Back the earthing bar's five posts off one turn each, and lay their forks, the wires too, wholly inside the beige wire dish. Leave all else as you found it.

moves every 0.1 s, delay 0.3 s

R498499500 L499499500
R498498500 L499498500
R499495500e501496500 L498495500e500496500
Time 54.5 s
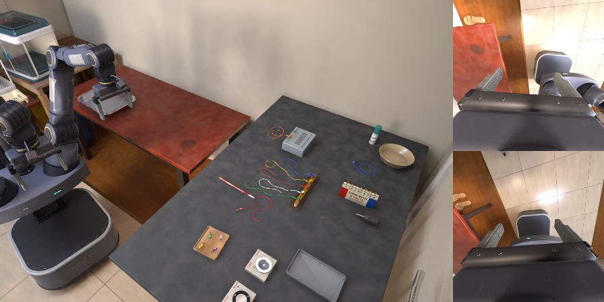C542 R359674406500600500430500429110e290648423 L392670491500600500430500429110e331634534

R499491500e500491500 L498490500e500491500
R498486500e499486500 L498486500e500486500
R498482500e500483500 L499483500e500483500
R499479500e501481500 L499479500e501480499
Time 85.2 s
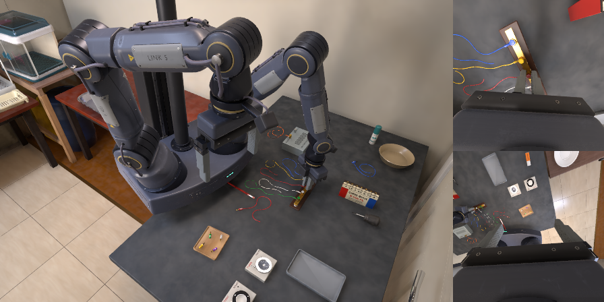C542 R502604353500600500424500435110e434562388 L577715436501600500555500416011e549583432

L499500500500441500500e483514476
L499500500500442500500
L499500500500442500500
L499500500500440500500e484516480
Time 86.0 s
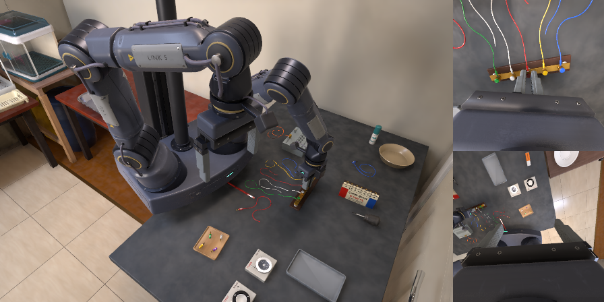C542 R502604353500600500424500435110e434562388 L577715436500600500569500572011e536593414

hold
hold
L500499501500504499500
L500495501500524500500
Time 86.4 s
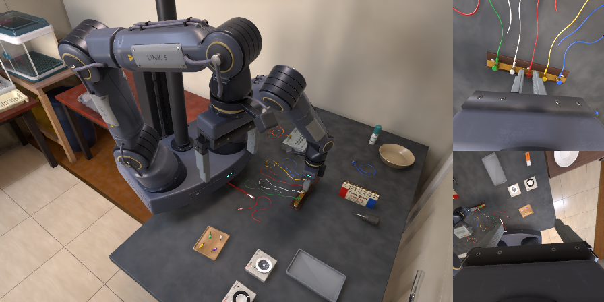C542 R502604353500600500424500435110e434562388 L577715436500600500544500590022e534595412

L499491501500546500500e503485513
L500491502500557500500e507483517
L500494502500558500500e511484519
L500497502500557500500e515486520
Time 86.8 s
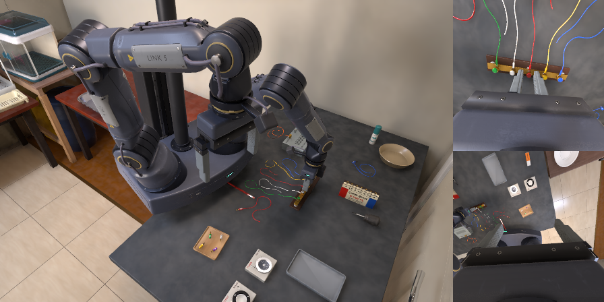C542 R502604353500600500424500435110e434563388 L577715436500600500557500582022e535594413

L500499503500558500500
L501500503500558500500
L502500504500557500500
L502499504500558500500
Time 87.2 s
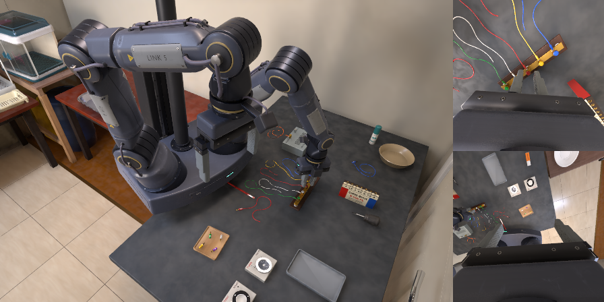C542 R502604353500600500424500435110e434562388 L577712436500600500600500509022e539586422

L502499504500558500500
L502499505501559500500
L503500505501558500500
L502500505500557500500
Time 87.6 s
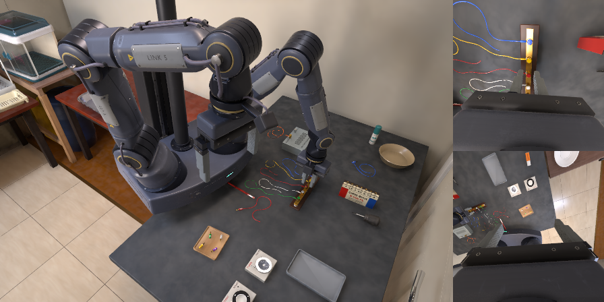C542 R502604353500600500424500435110e434562388 L578712438500600500562500422022e549581435

L502499505500557501500
L502499505500558500500
L502499505500558500500
L502499505500557500500
